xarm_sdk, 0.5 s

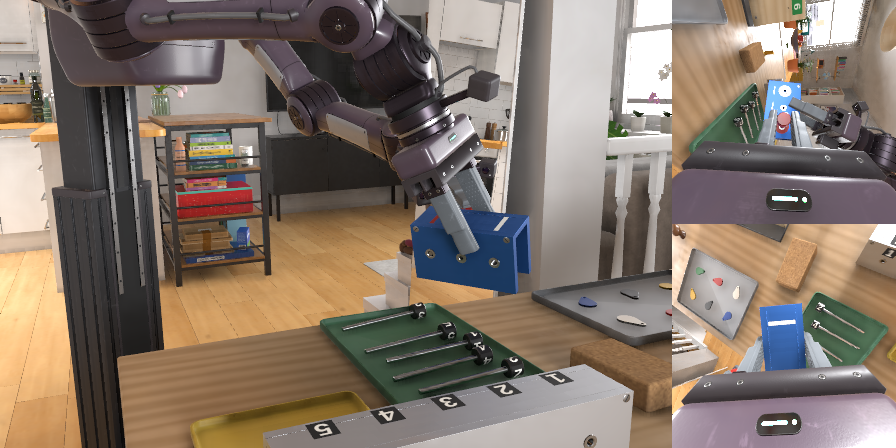R 736 -215 144, 41 20 -89, -9 -96 -26, 53. L 695 -117 145, 62 -76 -20, -1 -26 97, 19. Camera 935 -895 303, -48 85 -21, 88 48 -2
right.set_servo_cartesian([736.2, -214.7, 144.1, -163.8, -21.9, -11.6])
right.set_gripper_position(408)
left.set_servo_cartesian([695.5, -117.2, 144.9, 101.5, -9.4, 37.0])
left.set_gripper_position(143)

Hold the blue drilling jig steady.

right.set_servo_cartesian([735.9, -214.7, 145.6, -163.7, -21.9, -11.7])
right.set_gripper_position(331)
left.set_servo_cartesian([692.3, -147.5, 136.8, 101.4, -9.3, 37.0])
left.set_gripper_position(0)
